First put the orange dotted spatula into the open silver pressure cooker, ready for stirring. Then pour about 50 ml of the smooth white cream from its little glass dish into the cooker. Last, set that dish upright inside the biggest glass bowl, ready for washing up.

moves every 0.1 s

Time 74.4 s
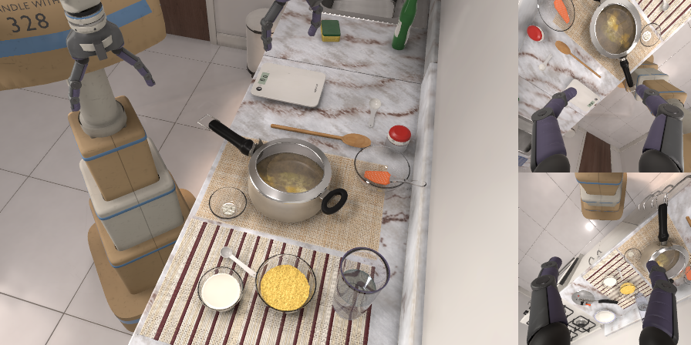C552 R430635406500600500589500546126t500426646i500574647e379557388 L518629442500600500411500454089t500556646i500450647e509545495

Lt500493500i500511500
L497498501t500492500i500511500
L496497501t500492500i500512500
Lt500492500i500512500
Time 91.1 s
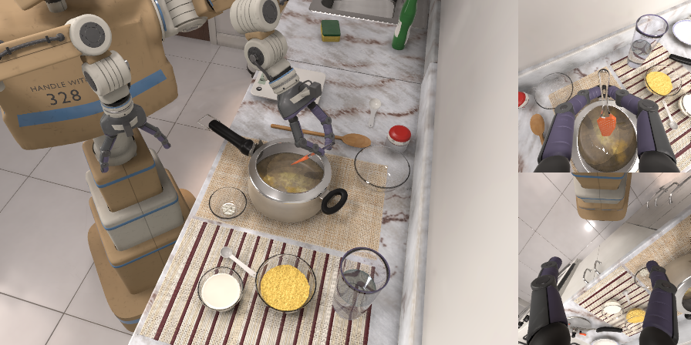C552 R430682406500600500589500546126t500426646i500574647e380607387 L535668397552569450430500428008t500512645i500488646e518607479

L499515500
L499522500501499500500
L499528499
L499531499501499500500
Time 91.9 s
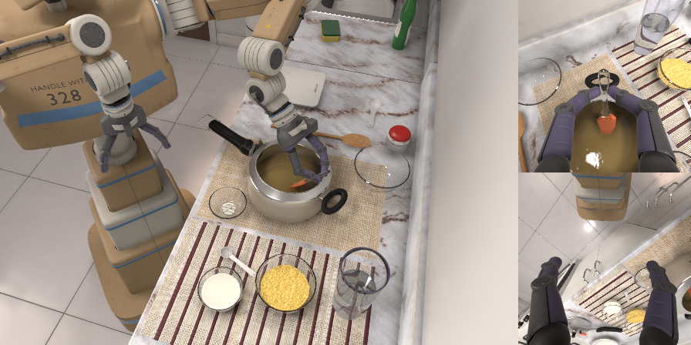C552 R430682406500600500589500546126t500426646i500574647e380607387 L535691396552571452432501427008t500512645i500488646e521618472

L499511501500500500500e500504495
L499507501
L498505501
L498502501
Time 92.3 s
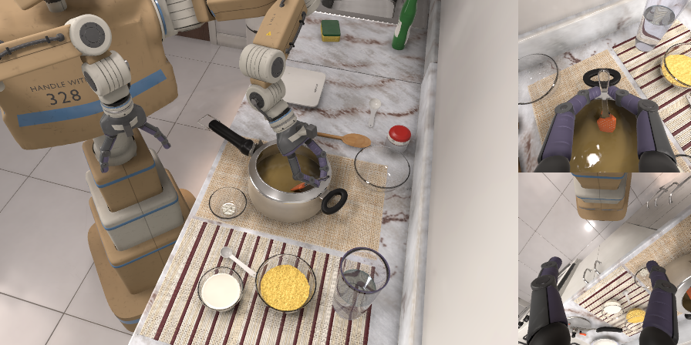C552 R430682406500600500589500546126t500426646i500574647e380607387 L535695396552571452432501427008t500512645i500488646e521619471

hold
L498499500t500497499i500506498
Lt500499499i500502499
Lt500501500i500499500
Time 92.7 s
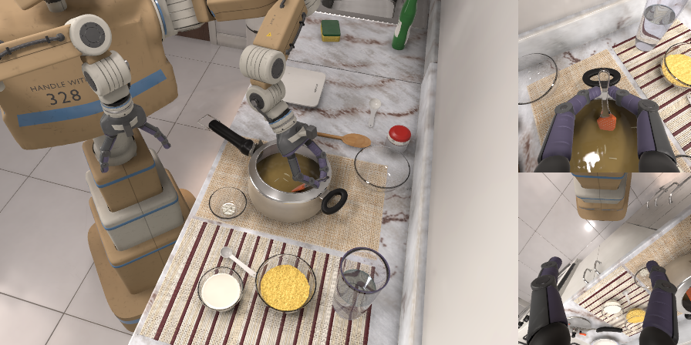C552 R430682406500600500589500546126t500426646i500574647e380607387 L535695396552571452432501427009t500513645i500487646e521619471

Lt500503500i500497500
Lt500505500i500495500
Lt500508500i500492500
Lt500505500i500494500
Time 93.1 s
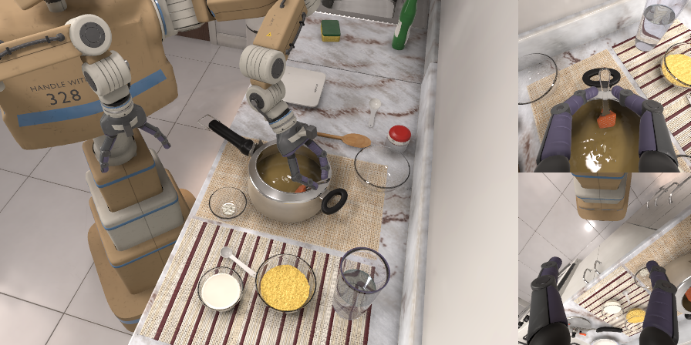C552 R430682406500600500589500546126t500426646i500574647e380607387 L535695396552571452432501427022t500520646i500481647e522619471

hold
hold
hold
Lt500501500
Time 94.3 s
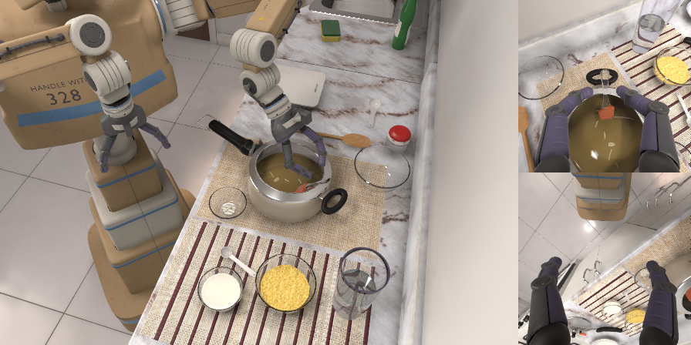C552 R430682406500600500589500546126t500426646i500574647e380607387 L531686400552571452431501427036t500526646i500474647e521615473

L485480502501500500500t500524500i500476500
L481483496502502501500t500533500i500466500
L476485489502503501500t500523500i500473499e488485486
L472488483502504502500t500515500i500484499e482480480
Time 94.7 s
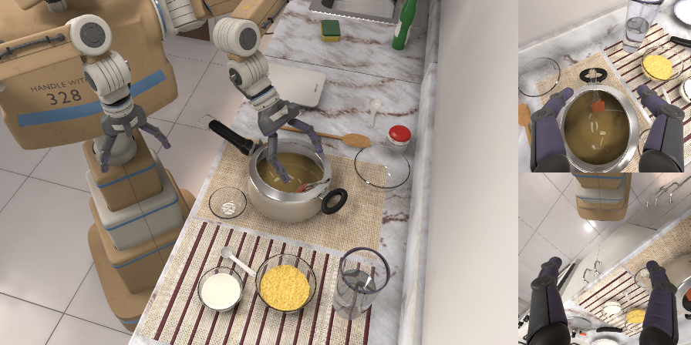C552 R430682406500600500589500546126t500426646i500574647e380607387 L523680396549572452429501430102t500559646i500441647e516608470

L470490479502505502500t500506500e481482478
L470491478502505502500e482488478
L469491477502505502500
L470493477502505502500
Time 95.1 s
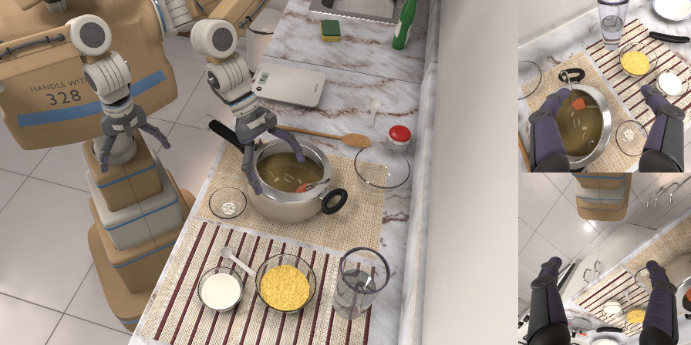C552 R430682406500600500589500546126t500426646i500574647e381607387 L509676386544575451424502435110t500564646i500438647e508602461

L472497478502505502500
L474501478502505502500
L476506478502505502500
L479510479501504501500
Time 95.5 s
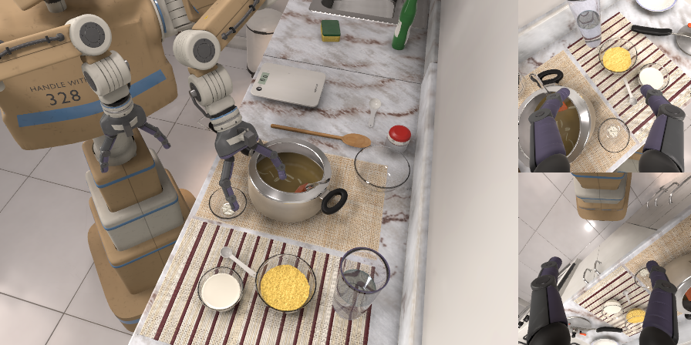C552 R430682405500600500589500546126t500426646i500574647e381607387 L499679377538578451420502440110t500564646i500437647e501602451

L482512479501503501500
L482514478501503501500
L482515479501503501500
L481515479501503501500
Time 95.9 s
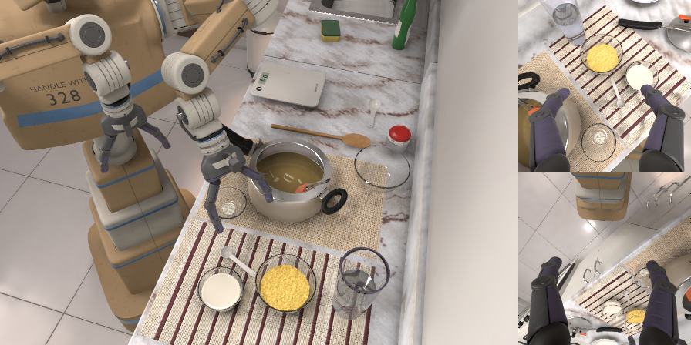C552 R430682406500600500589500546126t500426646i500574647e381607387 L491686367535580451417502444110t500564646i500437647e495607442

L482515479500503501500
L483514479500503501500
L482515478501503501500
L482514479501503501500
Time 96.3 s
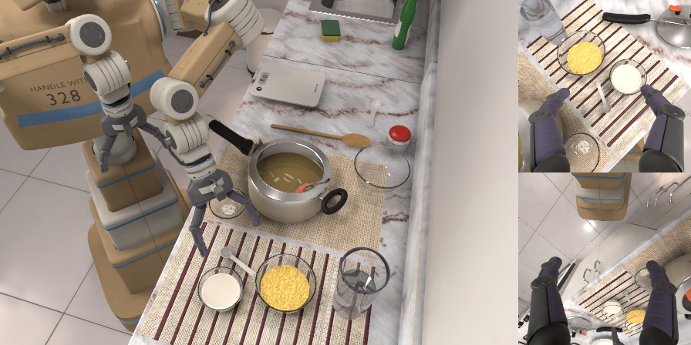C552 R430682406500600500589500546126t500426646i500574647e381607387 L483693357531582451415501447110t500564646i500437647e488613433

L482514479501503501500
L483514481500503501500
L485511483500503501500
L488508487500502501500
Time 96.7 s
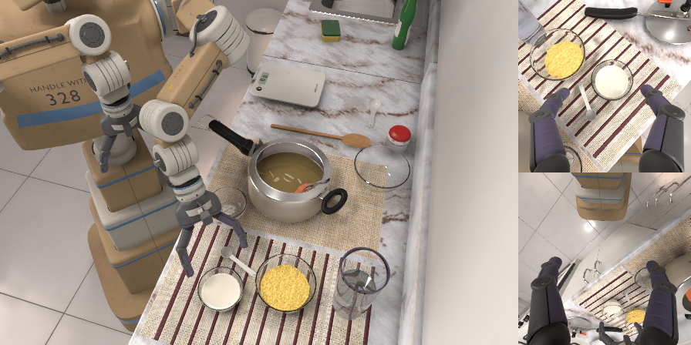C552 R430682405500600500589500546126t500426646i500574647e381607387 L477699349528583451413501451110t500564646i500437647e481619427

L491505492500502501500
L496502497
L498500500
hold
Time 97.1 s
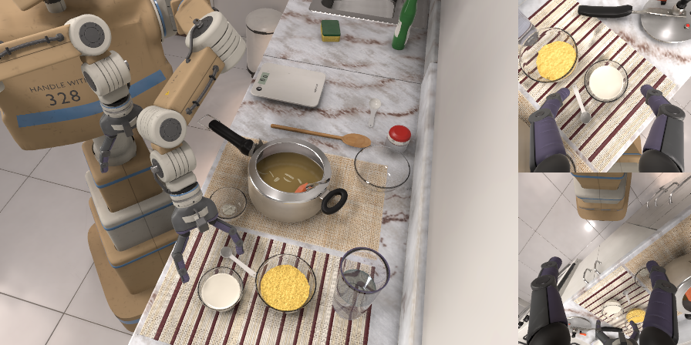C552 R430682405500600500589500546126t500426646i500574647e381607387 L475700347527583451412500452110t500564646i500437647e479621426

hold
hold
hold
L500498501
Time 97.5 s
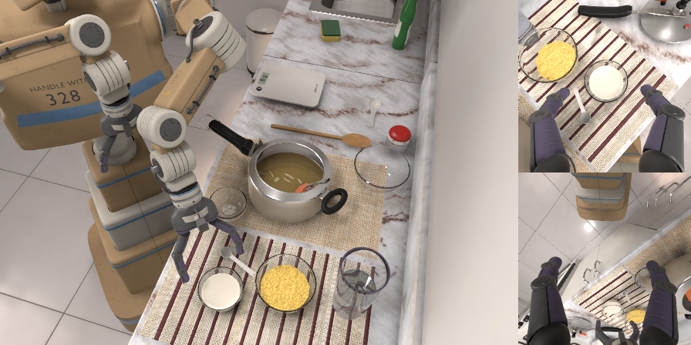C552 R430682405500600500589500546126t500426646i500574647e381607387 L475700347527583451412500452110t500564646i500437647e479621426

hold
hold
hold
L500501500
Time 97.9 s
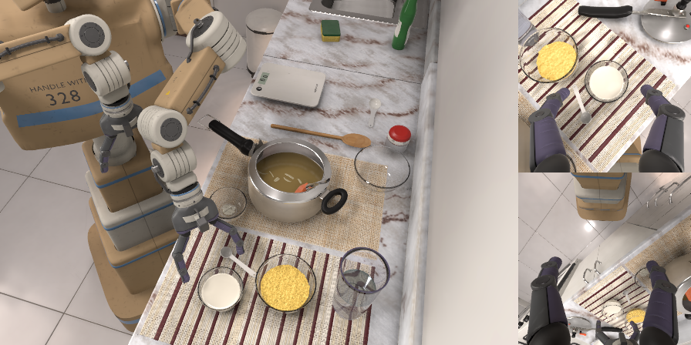C552 R430682405500600500589500546126t500426646i500574647e381607387 L475700347527583451412500452110t500564646i500437647e479621426

L500505499
L500510497
L501513495
L502516494
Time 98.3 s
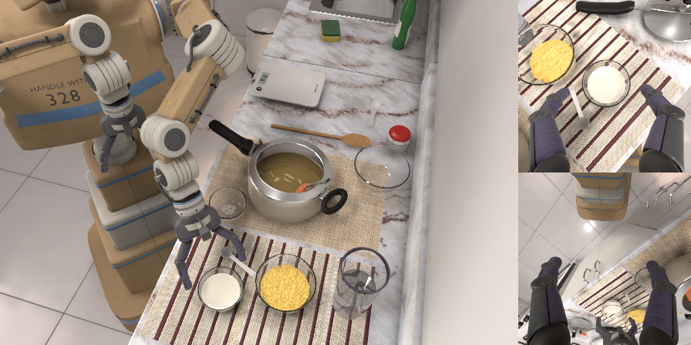C552 R430682405500600500589500546126t500426646i500574647e381607387 L476706345527583451412500452110t500564646i500437647e478624424

L502519493
L502518493
L502515494
L501512496
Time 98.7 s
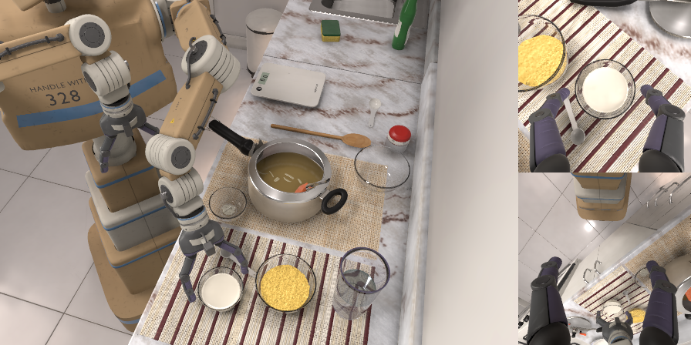C552 R430682405500600500589500546126t500426646i500574647e381607387 L477714341527583451412500452110t500564646i500437647e476631422

L501509497
L501505498e499513498
L500503500e501511499
hold
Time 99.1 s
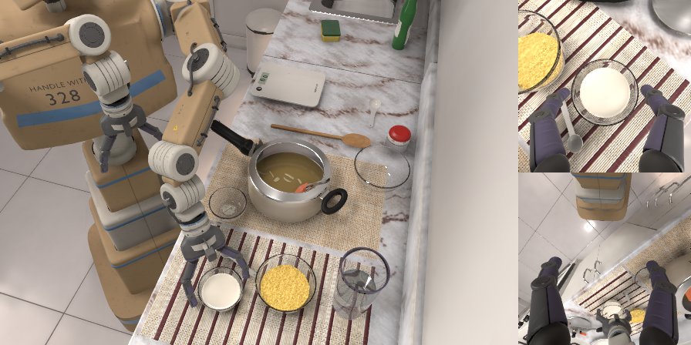C552 R430682405500600500589500546126t500426646i500574647e381607387 L478717340527583451412500452110t500564646i500437647e476636422

hold
hold
L499498501t500493500i500505500
hold
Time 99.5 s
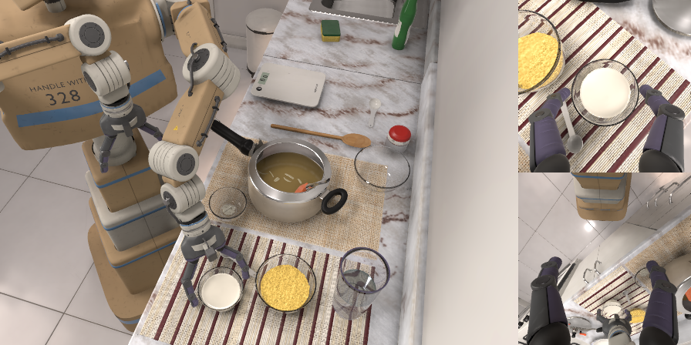C552 R430682405500600500589500546126t500426646i500574647e381607387 L478717340527583451412500452104t500560646i500440647e476636422

Li500505500
Li500505500
Li500505500
Lt500499500i500505500
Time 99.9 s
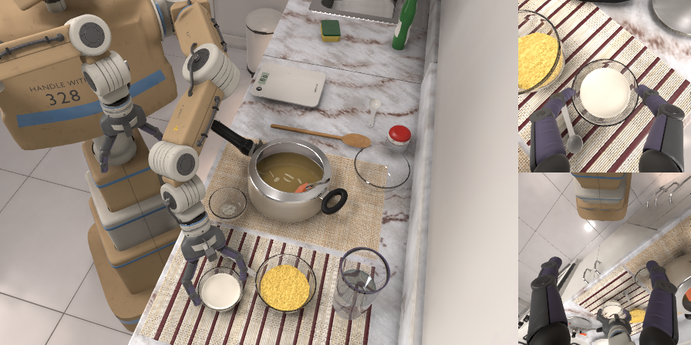C552 R430682405500600500589500546126t500426646i500574647e381607387 L478717340527583451412500452095t500557646i500446647e476636422

Lt500497500i500505500
Li500501500
Li500507500
Lt500488501i500521500
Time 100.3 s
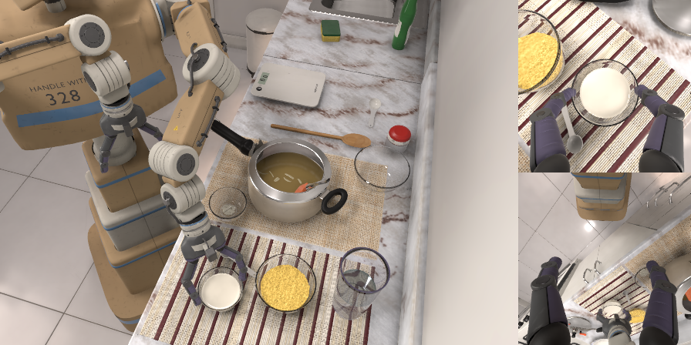C552 R430682405500600500589500546126t500426646i500574647e381607387 L478717340527583451412500452092t500555646i500447646e476636422

Lt500479500i500534497
Lt500475499i500536496
Lt500473498i500537495
Lt500474498
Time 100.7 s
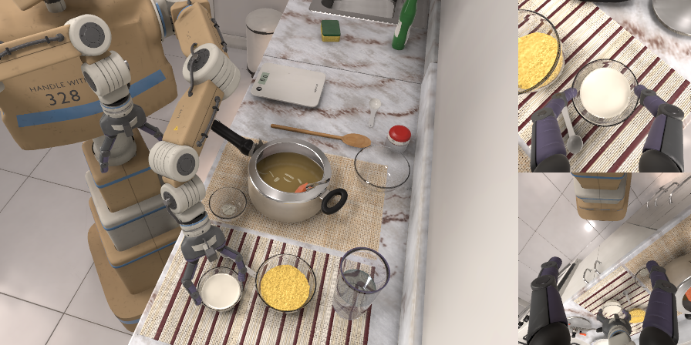C552 R430682405500600500589500546126t500426646i500574647e381607387 L478717340527583451412500452088t500554646i500449647e476636422

hold
hold
L500495502
L500492503
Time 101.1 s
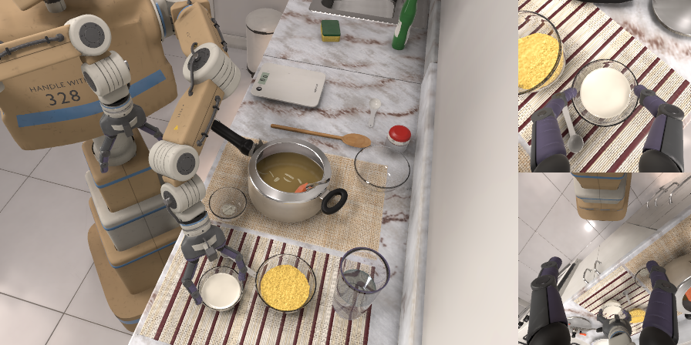C552 R430682405500600500589500546126t500426646i500574647e381607387 L478716340527583451412500452088t500554646i500449647e476635422

L500486505
L501481508
L503475514500498500500
L505471520500496500500
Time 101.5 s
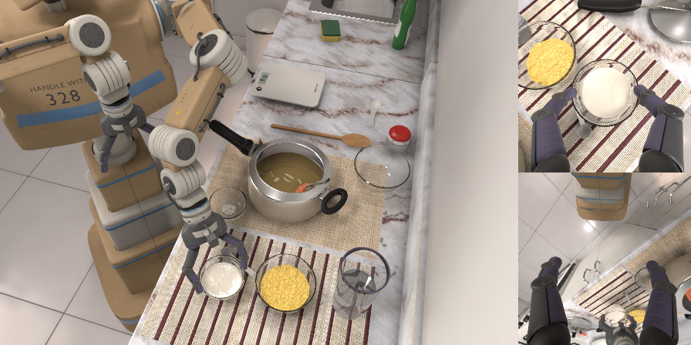C552 R430682405500600500589500546126t500426646i500574647e381607387 L480708345528583451413500451088t500554646i500449647e480629424

L507469526501494500500
L509468530501492500500
L510468534500491500500
L511470537500491500500
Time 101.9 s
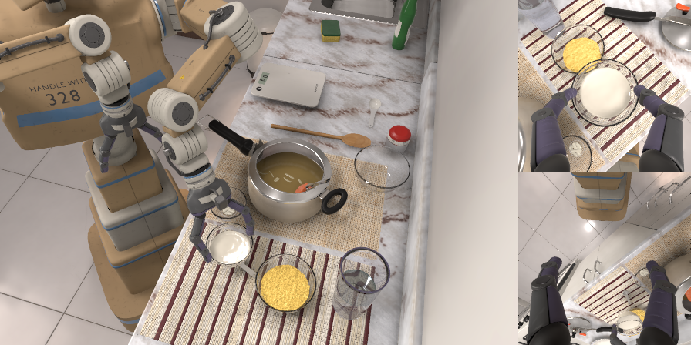C552 R430682405500600500589500546126t500426646i500574647e381607387 L484694358533582454419499441088t500554646i500449647e488618430

L512475538501490500500e509475517
L512480540501489500500e504472517
L513485543501488500500e503473518
L514490545501487500500e502475519
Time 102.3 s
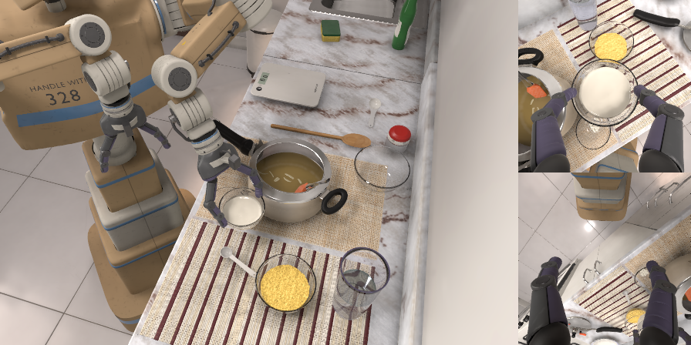C552 R430682406500600500589500546126t500426646i500574647e381607387 L491687376540583460430499429088t500554646i500449647e492606439

L514493545501487500500e500477518
L514494546501486500500e501480519
L514495545502487501500e507486520
L514496543503490503500e514492522
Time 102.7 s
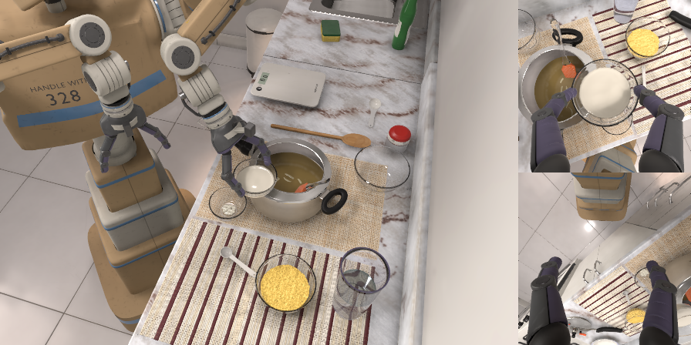C552 R430682406500600500589500546126t500426646i500574647e381607387 L498685395545584469444499417088t500554646i500449647e494598448

L513496539505493505500
L512498536506495507500
L510500532506497509500
L510500530507499511500
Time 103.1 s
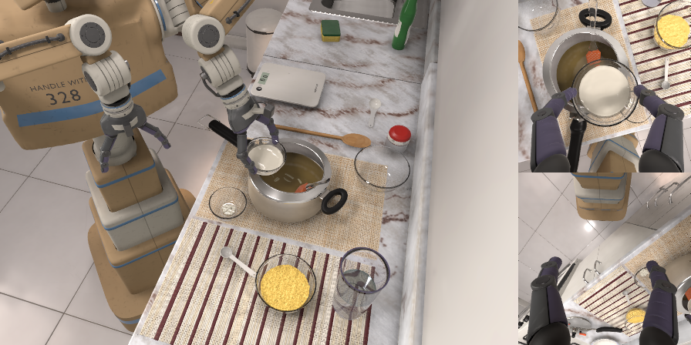C552 R430682406500600500589500546126t500426646i500574647e381607387 L504686410536591478449500414088t500554646i500449647e504597461

L509500527506500510500
L507500522505500508500
L504499516504500506500
L501498509503500504500
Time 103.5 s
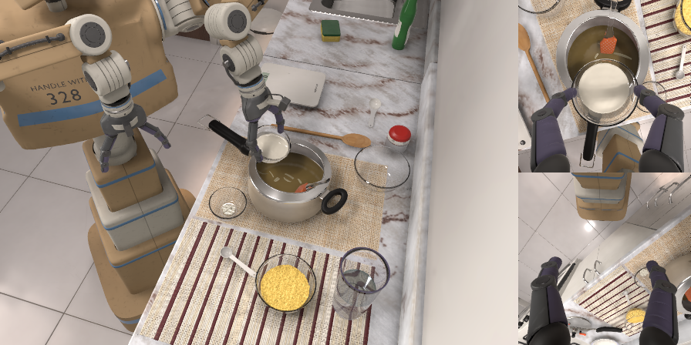C552 R430682406500600500589500546126t500426646i500574647e380607387 L507686419525595485449500414088t500554646i500449647e512600473

L500498504
hold
L498498501
L498498501
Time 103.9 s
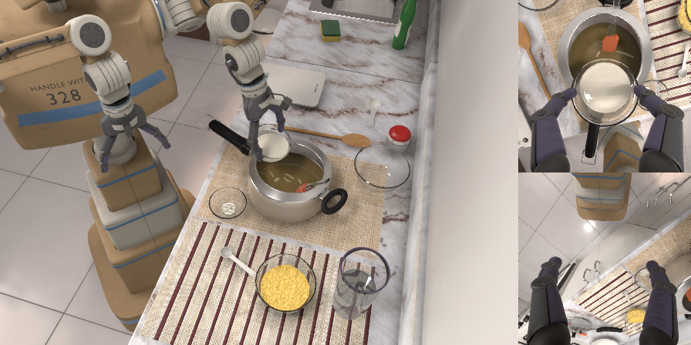C552 R430682405500600500589500546126t500426646i500574647e380607387 L508687419524596486449500414088t500554646i500449647e513600474

hold
hold
hold
L498498500
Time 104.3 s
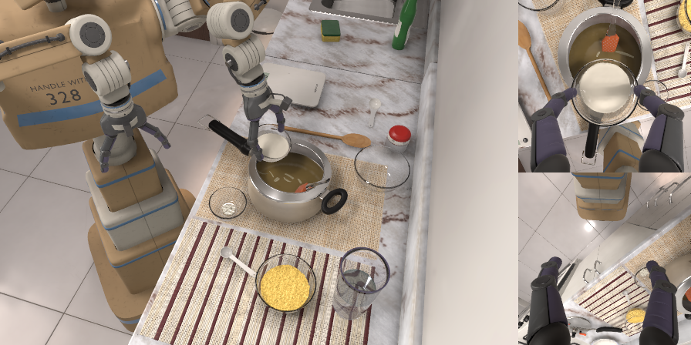C552 R430682406500600500589500546126t500426646i500574647e381607387 L508687419525596486449500414088t500554646i500449647e513600474

hold
hold
hold
hold
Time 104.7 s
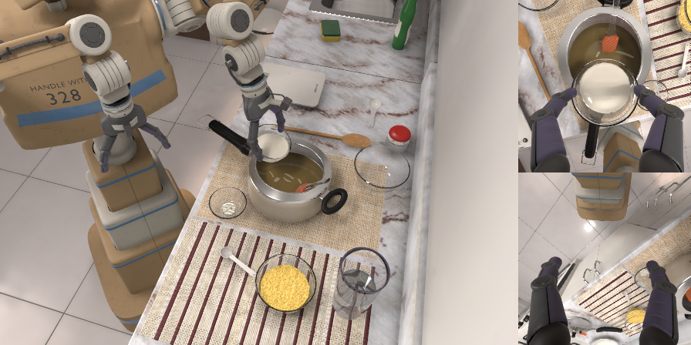C552 R430682406500600500589500546126t500426646i500574647e381607387 L508687419525596486449500414088t500554646i500449647e512600473

hold
hold
hold
hold
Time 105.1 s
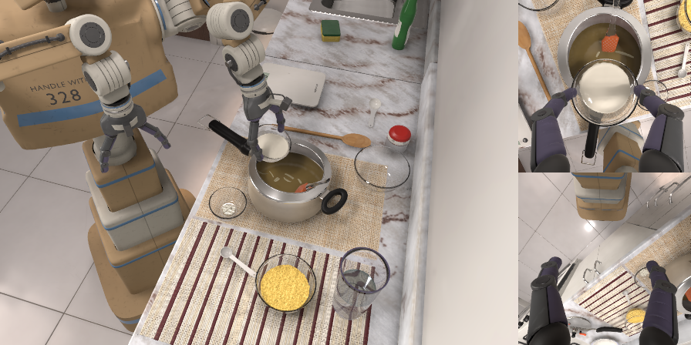C552 R430682406500600500589500546126t500426646i500574647e381607387 L508687419525596486449500414088t500554646i500449647e512600473

hold
L499497500501499501500
L499497500502499503500
L499497500502500504500
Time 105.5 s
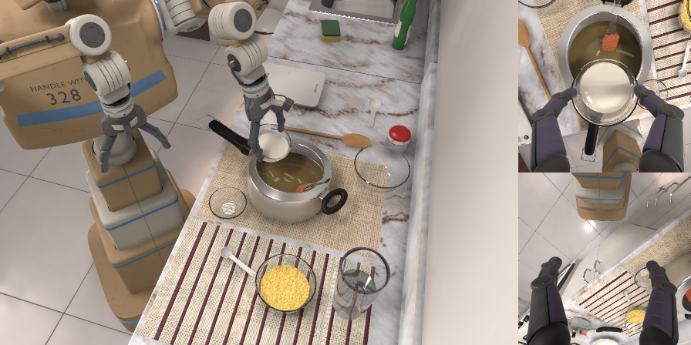C552 R430682405500600500589500546126t500426646i500574647e381607387 L508686419522597488450500414088t500554646i500449647e513601473

L500497500502500505500
L500497500503500506500
L500497499503500506500
L500497499503500506500
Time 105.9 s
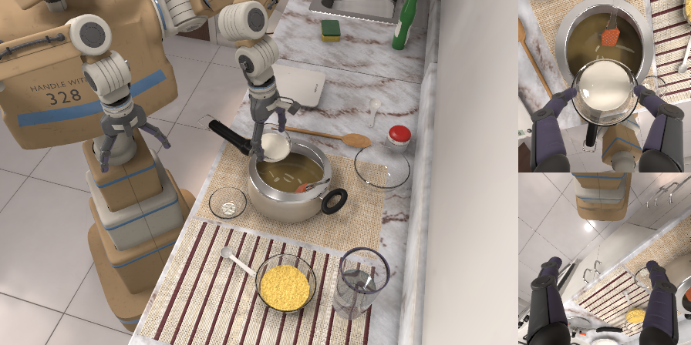C552 R430682406500600500589500546126t500426646i500574647e381607387 L508686419513599492450500414088t500554646i500449647e513602474

L500496499503500506500
L500496499504500506500
L500497500504500506500
L500498500504500506500
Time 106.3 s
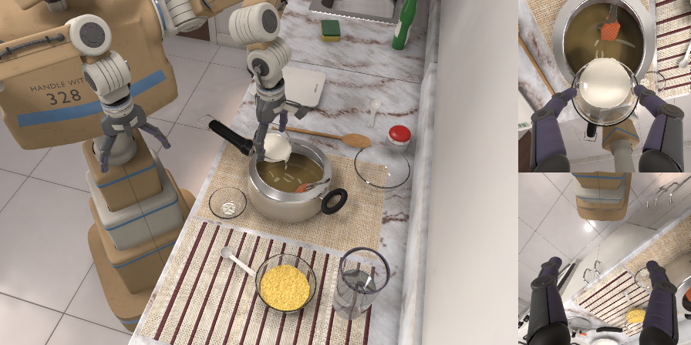C552 R430682405500600500589500546126t500426646i500574647e380607387 L509686418503600498450500414088t500554646i500449647e514602472

L500498500503500506500
L500497499503500506500
L500497500503500506500
L500497500503500505500
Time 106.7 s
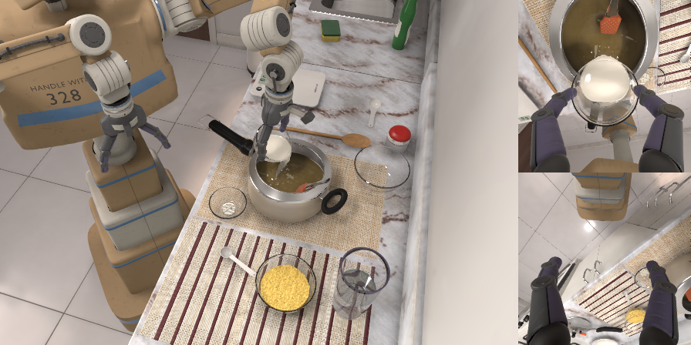C552 R430682406500600500589500546126t500426646i500574647e380607387 L509685418494600503450500414088t500554646i500449647e513603470

L500497499503500505500
L500497499502500504500
L499497500502500503500
hold
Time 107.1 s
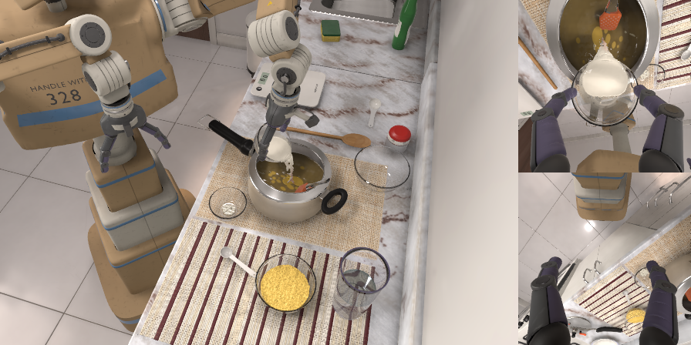C552 R430682405500600500589500546126t500426646i500574647e380607387 L509685418488599507450500414088t500554646i500449647e512604467

hold
hold
hold
hold
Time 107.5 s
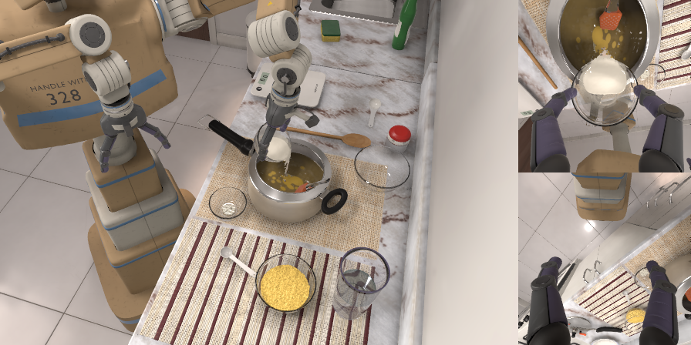C552 R430682406500600500589500546126t500426646i500574647e380607387 L509685418488599507450500414088t500553646i500449647e512604467

hold
hold
hold
hold
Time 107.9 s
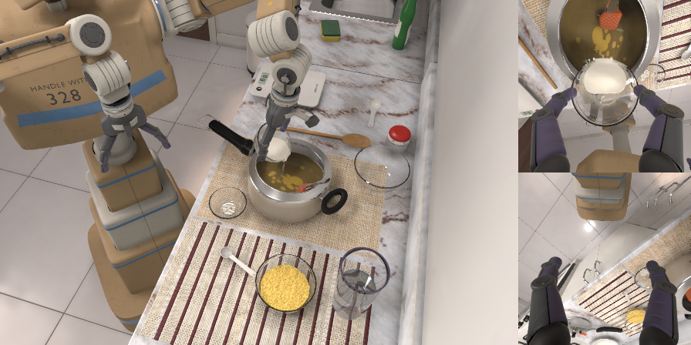C552 R430682406500600500589500546126t500426646i500574647e380607387 L509685418488599507450500414088t500553646i500449647e512604467

hold
L498499501499500499500
L498500502498501497500
L497499503496501493500
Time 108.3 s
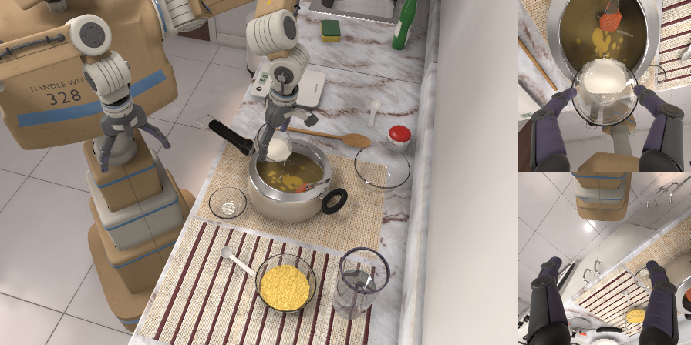C552 R430682405500600500589500546126t500426646i500574647e380607387 L509685418492600505449500414088t500553646i500449647e513604468

L495499503494500489500
L494499503493500487500e500495511
L493500503492500485500e499494509
L494499503491500484500e498495506
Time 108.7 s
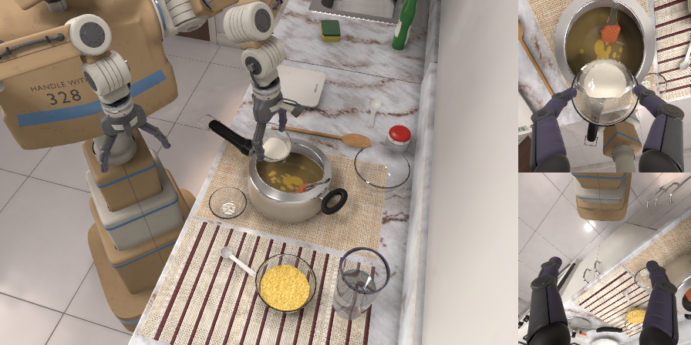C552 R430682406500600500589500546126t500426646i500574647e380607387 L508686419512599493449500414088t500554646i500449647e513602473

L494499502490500484500e497494503
L495498502491500484500
L496498502491500484500
L499498502492500485500
